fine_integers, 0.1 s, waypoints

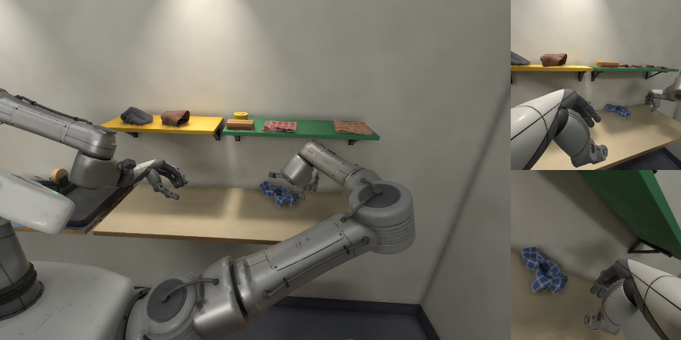R 671 -512 135, 28 -15 -95, 86 -39 32, 36, tips 14 25 134, 25 77 135, 7 77 135, -12 76 131. L 471 -105 242, 17 -65 -74, -97 2 -24, 42, tips 14 -22 134, 25 -80 136, 6 -80 135, -11 -80 131. Base. Camera -194 -364 622, 91 4 -42, 5 -100 2
67058,-51183,13475,23998,15355,2259,3621,1428,2452,13416,2479,7651,13539,682,7733,13498,-1166,7604,13150,47100,-10543,24233,17784,-19812,9104,4221,1383,-2159,13385,2454,-8012,13569,607,-7988,13549,-1139,-8011,13119,0,0,0

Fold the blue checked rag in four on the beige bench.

68147,-49905,12843,23793,15249,2538,3138,1411,2462,13441,2478,7562,13555,647,7581,13515,-1169,7588,13153,47092,-10554,24213,17728,-19922,9045,4241,1391,-2051,13419,2435,-8036,13596,605,-8004,13554,-1137,-8001,13091,24,-1,2
